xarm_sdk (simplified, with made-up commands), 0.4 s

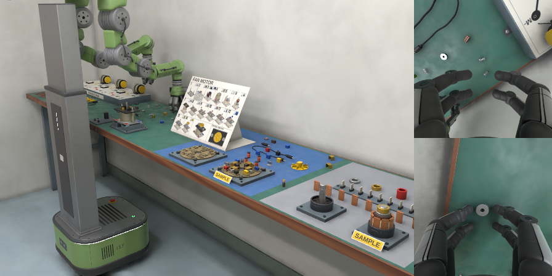R 522 -65 15, 0 -1 -100, -94 -34 1, 33, tips 19 -25 147, 18 25 146, -18 25 147, -18 -25 146. L 476 177 143, 0 0 -100, 66 75 0, 34, tips 18 25 131, 18 -25 131, -18 -25 130, -18 25 131. Base. Camera -908 -2133 641, 59 75 -30, 78 -63 -2
right.set_servo_cartesian([522.3, -65.1, 15.1, 179.6, -0.3, -69.9])
right.set_gripper_position(225)
right.move_thumb(18.7, -24.6, 146.8)
right.move_index(18.4, 24.8, 146.2)
right.move_middle(-18.4, 25.2, 146.6)
right.move_ring(-18.4, -24.9, 146.5)
left.set_servo_cartesian([475.8, 177.4, 143.0, -179.9, -0.2, 138.5])
left.set_gripper_position(231)
left.move_thumb(18.4, 25.2, 130.7)
left.move_index(18.4, -25.1, 130.9)
left.move_middle(-18.4, -25.1, 130.4)
left.move_ring(-18.4, 24.8, 130.5)
base.move(0.0, 0.0, 0.0)

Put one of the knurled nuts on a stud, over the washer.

right.set_servo_cartesian([522.5, -65.3, 15.3, 179.7, -0.3, -69.9])
right.set_gripper_position(112)
right.move_thumb(18.7, -16.8, 146.8)
right.move_index(18.4, 17.9, 146.6)
right.move_middle(-18.4, 15.5, 146.6)
right.move_ring(-18.4, -15.3, 146.5)
left.move_thumb(18.4, 25.5, 130.7)
left.move_index(18.4, -25.2, 130.8)
left.move_middle(-18.4, -25.2, 130.3)
left.move_ring(-18.4, 24.9, 130.4)
base.move(-0.1, 0.0, 0.0)
